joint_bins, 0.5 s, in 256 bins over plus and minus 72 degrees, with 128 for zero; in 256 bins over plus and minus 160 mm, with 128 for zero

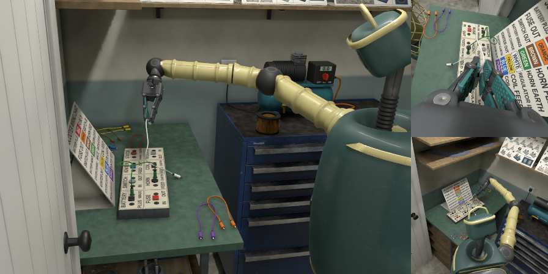R joints 103 34 76 54 -32 -92 -90, 916 -206 230, -26 67 -70, 93 36 -1, 11. Torso joints 594. Base. Camera 31 1132 813, 39 -84 -38, -90 -44 4

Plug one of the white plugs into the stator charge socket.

117 116 128 108 127 128 118 16 128 128 128 128
